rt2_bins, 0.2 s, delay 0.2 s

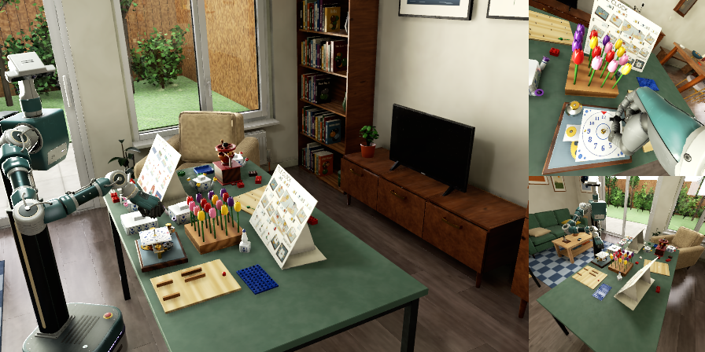R 546 -80 928, -1 18 -98, 99 13 1, 3, tips 18 34 106, 18 58 108, 6 44 67, -10 42 59, -22 40 54. Base. Camera 1319 -1647 1787, -18 91 -38, 98 18 -4

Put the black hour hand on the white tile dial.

0 128 128 122 128 128 128 255 128 128 128 128 128 128 128 128 128 128 128 128 128 128 128 128 128 128
